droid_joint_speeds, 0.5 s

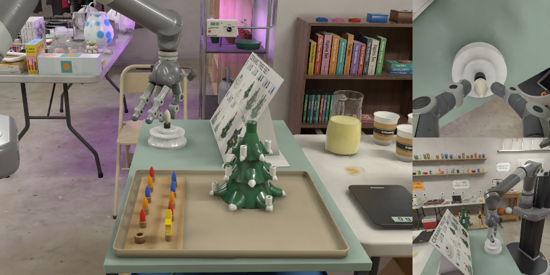R joints -45 39 -38 89 4 74 126, 617 184 99, -4 -2 -100, -82 -57 5, 31, tips 0 -28 176, 30 124 157, 0 26 178, -30 119 162. Torso joints 674. Base. Camera 193 -1164 555, 36 86 -36, 93 -38 2

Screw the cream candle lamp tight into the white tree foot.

[0.25, -0.14, 0.44, 0.07, -0.33, -0.21, -1.55, 0.80, 0.000, 0.000, 0.000, 0.000, 0.000, 0.000, 0.000, 0.000, 0.000, 0.000, 0.002, -0.001, 0.000, 0.000, 0.000, 0.000]
